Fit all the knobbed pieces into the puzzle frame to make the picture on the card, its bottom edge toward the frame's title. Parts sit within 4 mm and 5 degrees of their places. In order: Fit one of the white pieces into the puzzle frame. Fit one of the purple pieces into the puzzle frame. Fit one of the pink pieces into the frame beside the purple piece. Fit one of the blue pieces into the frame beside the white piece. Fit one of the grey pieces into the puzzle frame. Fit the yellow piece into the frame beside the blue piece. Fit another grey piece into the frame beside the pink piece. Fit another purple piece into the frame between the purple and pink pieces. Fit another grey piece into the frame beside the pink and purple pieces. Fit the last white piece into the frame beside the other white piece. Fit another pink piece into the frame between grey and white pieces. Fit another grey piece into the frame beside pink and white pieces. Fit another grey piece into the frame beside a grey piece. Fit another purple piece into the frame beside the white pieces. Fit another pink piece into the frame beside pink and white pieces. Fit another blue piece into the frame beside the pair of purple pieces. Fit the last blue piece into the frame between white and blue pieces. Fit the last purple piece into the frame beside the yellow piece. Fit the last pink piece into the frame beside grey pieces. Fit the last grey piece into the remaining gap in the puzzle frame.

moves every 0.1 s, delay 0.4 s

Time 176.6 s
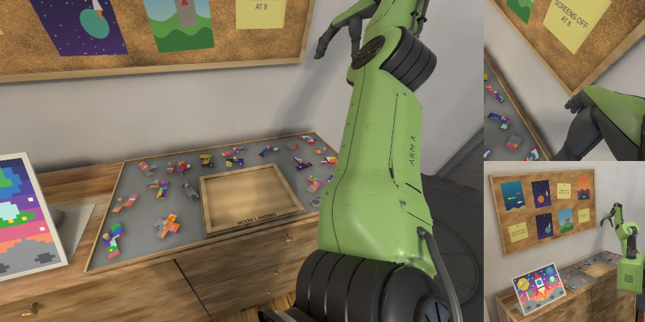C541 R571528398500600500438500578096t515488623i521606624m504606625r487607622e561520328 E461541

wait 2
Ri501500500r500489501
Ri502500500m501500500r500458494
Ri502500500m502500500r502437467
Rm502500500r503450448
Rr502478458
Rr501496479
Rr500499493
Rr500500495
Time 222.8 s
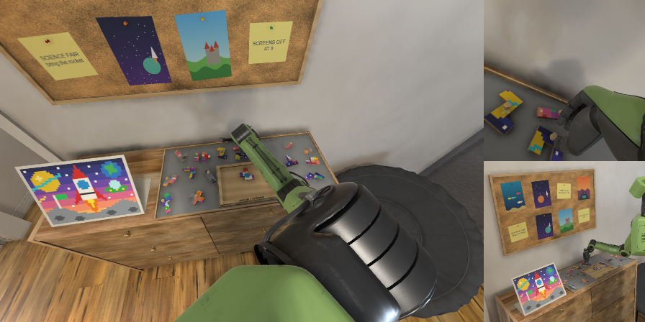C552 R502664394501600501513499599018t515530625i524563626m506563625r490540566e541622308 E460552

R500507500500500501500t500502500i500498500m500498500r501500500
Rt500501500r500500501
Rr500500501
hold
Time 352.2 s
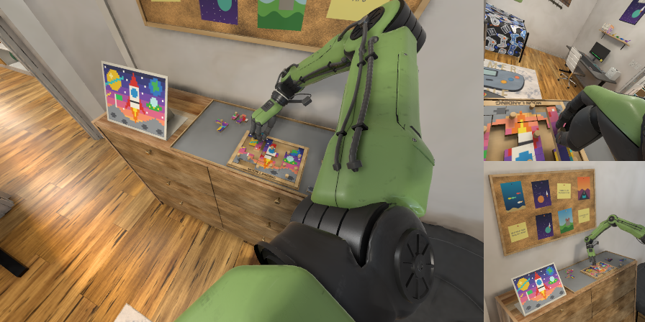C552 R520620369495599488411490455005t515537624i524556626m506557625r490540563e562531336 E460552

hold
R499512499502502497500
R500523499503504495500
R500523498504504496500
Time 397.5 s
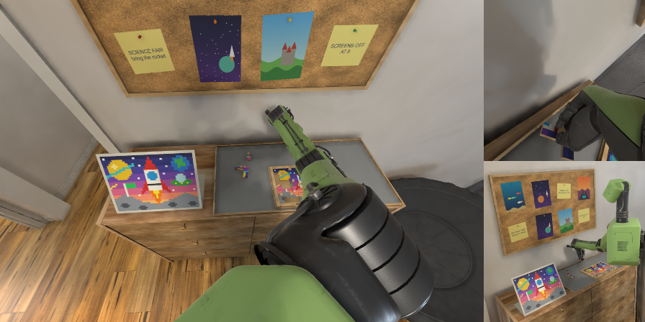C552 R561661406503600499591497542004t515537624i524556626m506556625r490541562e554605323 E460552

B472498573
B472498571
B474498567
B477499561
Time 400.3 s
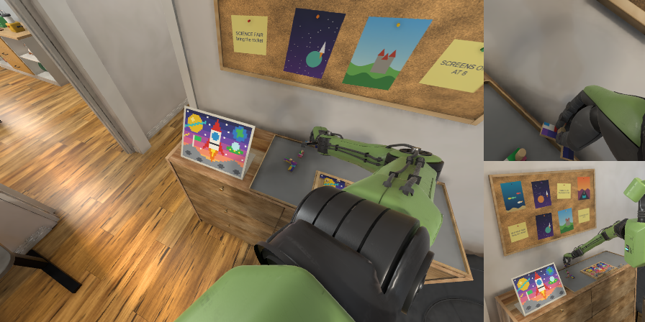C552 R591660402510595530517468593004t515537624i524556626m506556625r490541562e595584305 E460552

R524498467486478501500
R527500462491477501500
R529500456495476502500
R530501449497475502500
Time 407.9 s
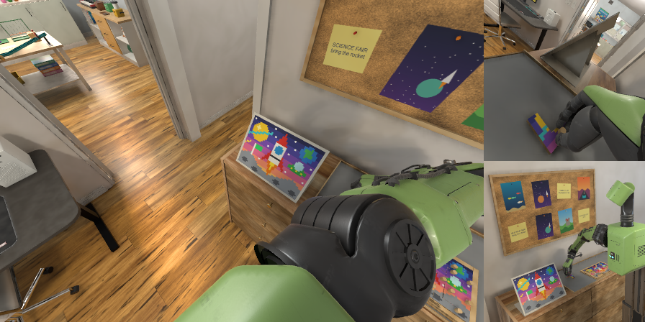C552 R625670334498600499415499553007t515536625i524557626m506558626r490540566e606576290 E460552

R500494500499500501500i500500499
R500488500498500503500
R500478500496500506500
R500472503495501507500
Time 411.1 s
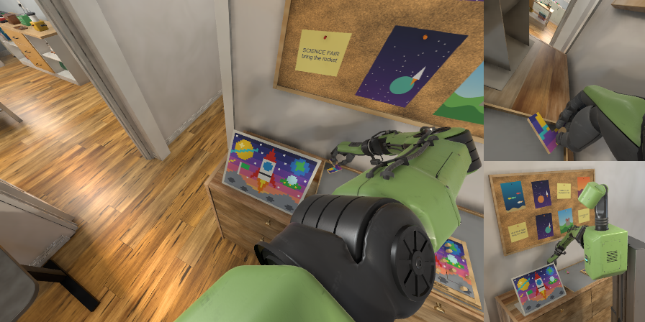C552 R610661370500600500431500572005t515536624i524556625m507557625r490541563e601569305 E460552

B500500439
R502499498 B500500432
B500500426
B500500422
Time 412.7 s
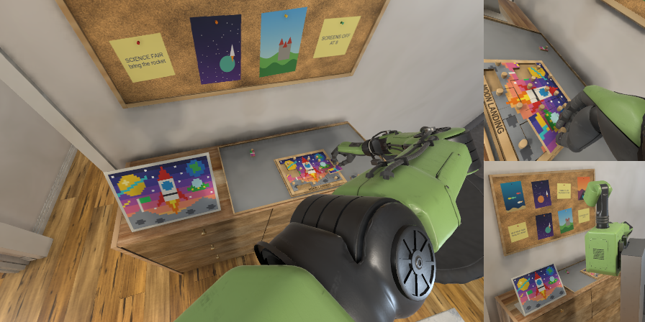C552 R610661370500600500431500572005t515536624i524556625m507557625r490541563e600569306 E460552

R499499500 B500500490
R497499501
hold
hold
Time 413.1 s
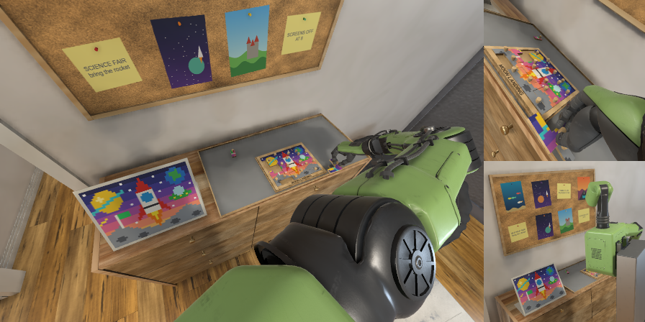C552 R610660370500600500431500572005t515536624i524556625m507557625r490541563e600569306 E460552

hold
hold
R486501508499503500500t501503499m500498499
R471502517498505500500
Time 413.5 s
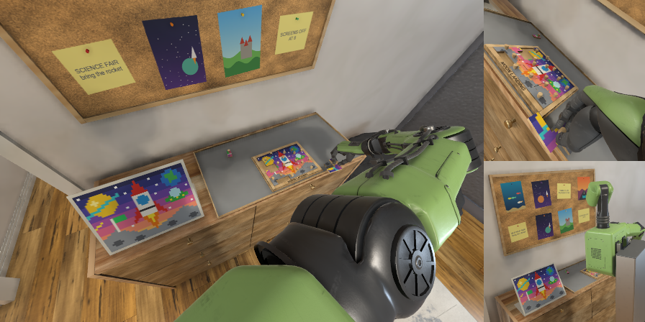C552 R610660371500600500431500572005t515536624i524556625m507557625r490541563e600569306 E460552

R456501524498508500500
R447501526498511501500
R443500523499512501500
R444500518500512500500
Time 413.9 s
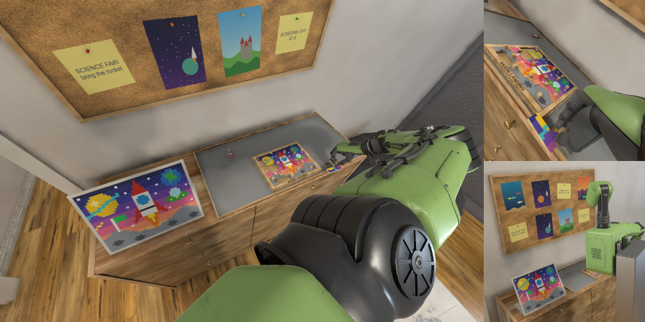C552 R608661372500600499432500573005t515536624i524556625m507557625r490541563e599568307 E460552

R447500512501514500500
R450499506501515501500
R455499501503516502500
R461499497505517502500
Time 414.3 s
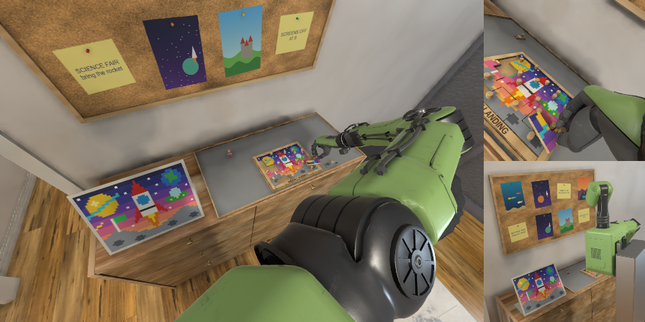C552 R587661381499600496443503582005t515537624i524556625m507557625r490541563e596562314 E460552

R468498492507518503500
R474497487509519504500
R479497482511522505500
R482498479512524504500
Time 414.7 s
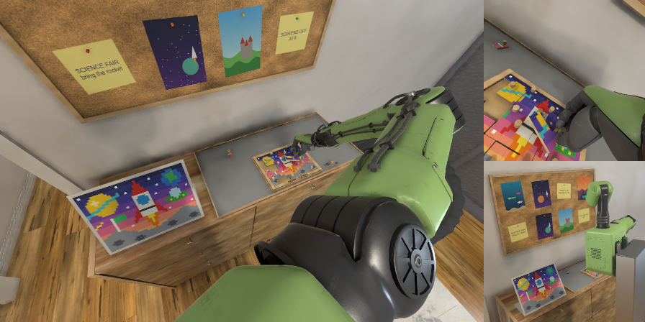C552 R565661385497600498463501593005t515537624i524556625m507557625r490541563e591557320 E460552

R484499481510524503500
R484500486506524502500
R481502491502525501500
R479502495498526501500
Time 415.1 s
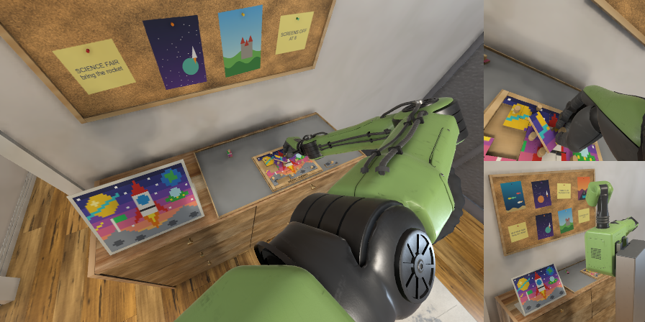C552 R553660380493599512491488599005t516537624i524556625m507557625r490541563e595562315 E460552

R476501498493527501500t499502499
R476500499489526501500
R479500499488522501500
R484502499489516501500
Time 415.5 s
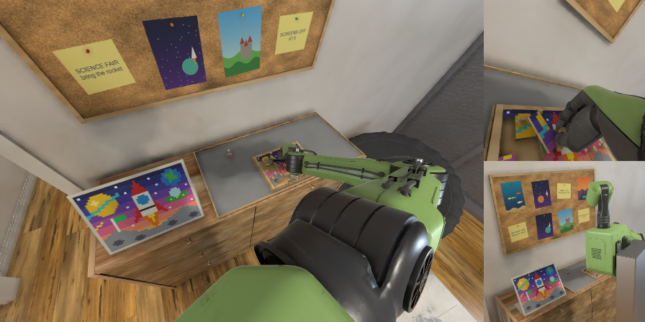C552 R546660375497597523527478594005t516537624i524556625m507557625r490541563e596592298 E460552

R492512499493509501500
R499520499496503502500
R502516499
R501506500
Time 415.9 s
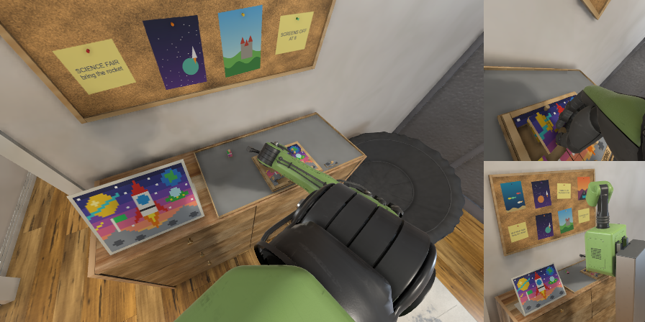C552 R536660373502599511560490579005t515536624i524556625m507557625r490541563e575615297 E460552

hold
hold
R500501501501499500500
R500503501501499501500
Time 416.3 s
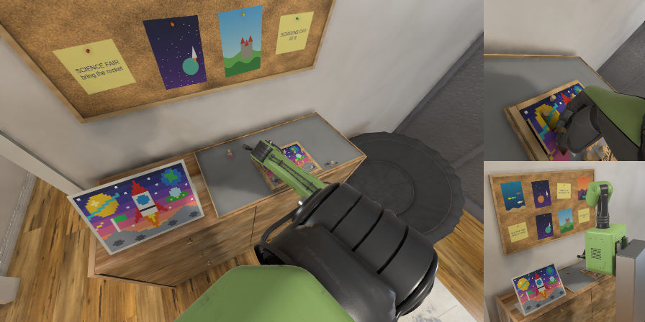C552 R534666373500600503566498575005t515536624i524556625m507557625r490541563e568619297 E460552

R501504500501499501500
R501504500
R500504500
R499504500
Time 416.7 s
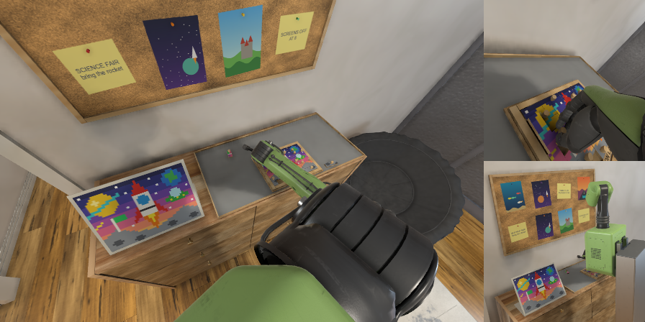C552 R534667373500600503566498575005t515536624i524556625m507557625r490541563e568619297 E460552

R499503501500500500500
R500503501
R500502500500500500500
hold
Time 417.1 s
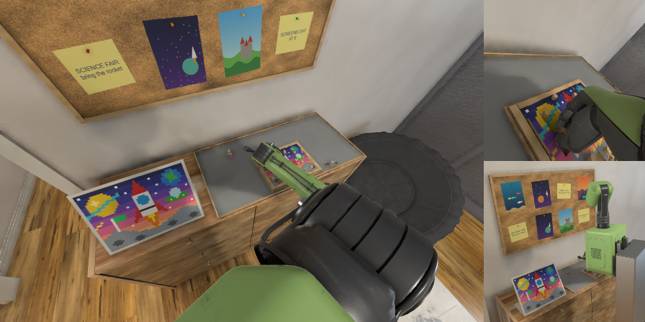C552 R534669373499600504565498576005t515536624i524556625m507557625r490541563e568620296 E460552

hold
hold
R499500499t500502500i500499500
Rt500501500m500499500
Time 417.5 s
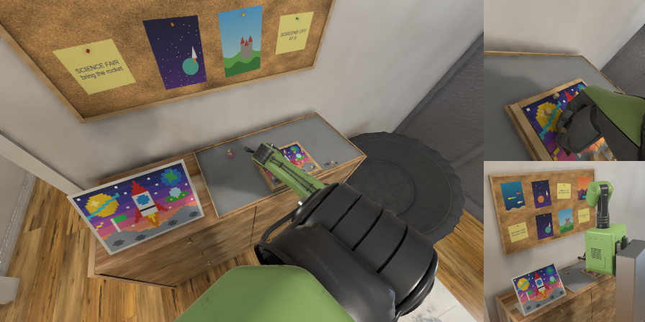C552 R534670373498600503565498576005t515536624i524556625m507557625r490541563e568620296 E460552

Rt500499500i500501500m500501500
Rt500498500i500502500m500502500
Rt500498500i500502500m500502500
hold
R500500500t500500499i500502500m500501500
Rt500499500i500503500m500501500r500499502
R500497500m500501500r500499503
R500486500501500498500
R497477502501499498500t500497501i500503500m500503500
R485482512500492499500r500500501
R471493524498485500500
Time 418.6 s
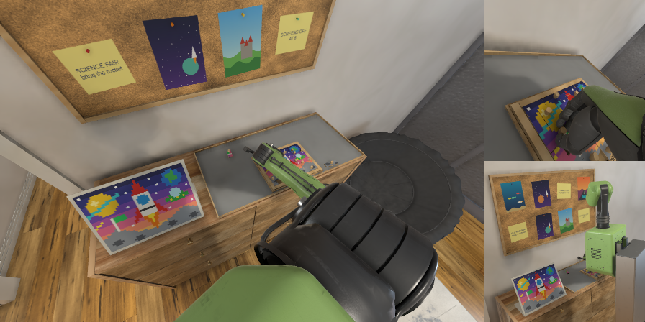C552 R534670373498600503565498576010t515534623i524559625m507560625r490541563e568620296 E460552

R460500534497479500500
R453501538497476499500
R451500538498474499500
R451499535500474498500
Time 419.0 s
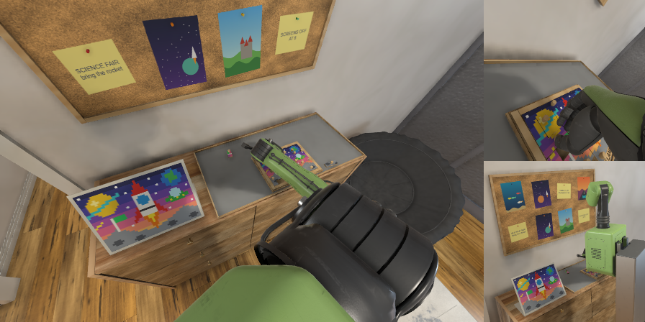C552 R532663375500600504562496579016t515531624i524563625m507562625r490540566e567619299 E460552

R459499528502478498500
R469499521502483499500
R483500511502491499500
R494499504501497500500
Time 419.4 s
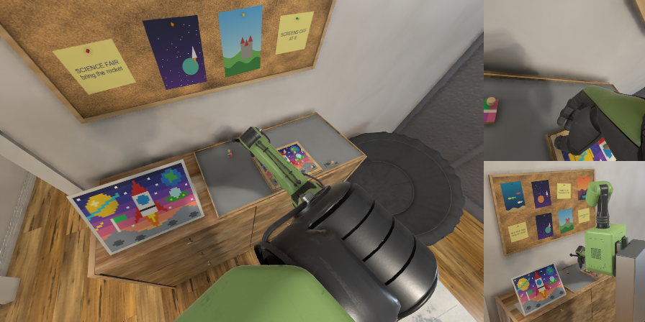C552 R513663390501600500532500595017t515531625i524563625m507563625r490540566e549621307 E460552

hold
hold
B500500501
B500500510
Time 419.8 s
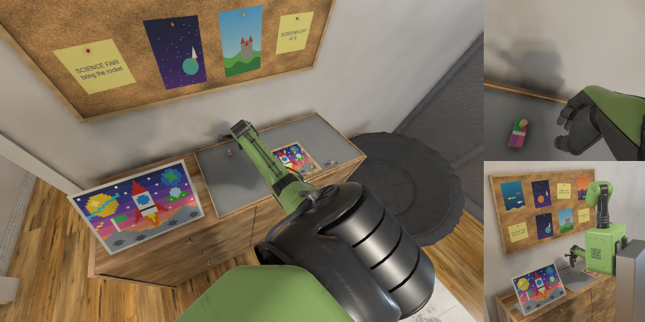C552 R500663400503600502508498600017t515531625i524563625m507563625r490540566e537620312 E460552

B500500524
B500500534
R498500499 B500500531
B500500516
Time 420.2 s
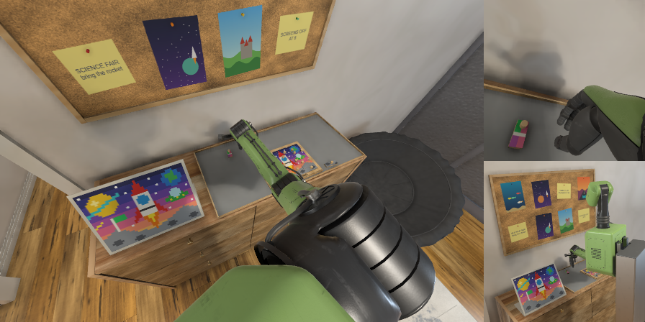C552 R500663400503600502507498600017t515531625i524563625m507563625r490540566e537620312 E460552

R501500500
hold
hold
hold
